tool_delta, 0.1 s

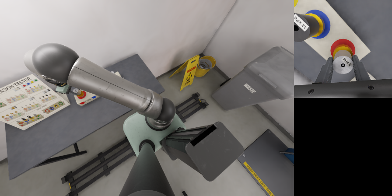R -506 634 304, 0 100 0, -12 0 -99, 37. Base. Camera 755, 0 93 37, 100 0 0

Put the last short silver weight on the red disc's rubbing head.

R500500500500500500516 B500500500
